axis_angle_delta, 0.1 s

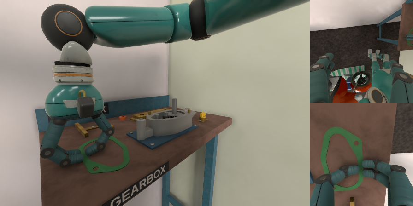R 436 -62 -1, 1 0 -100, -15 99 0, 5, tips 0 -13 129, 12 9 130, -12 9 130. L 366 328 345, 0 0 -100, 0 -100 0, 126, tips 0 75 145, 12 -74 147, -12 -74 147. Base. Head -34 10. Camera 170 -53 149, 81 -56 -17, -57 -82 0

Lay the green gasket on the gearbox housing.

right position: 0.0 0.0 -0.1; gripper: 0.0; thumb: 0.0 0.3 -0.1; index: 0.0 -0.2 0.0; middle: 0.0 -0.3 -0.1
left position: 0.0 0.0 0.0
base: 0.0 0.0 0.0
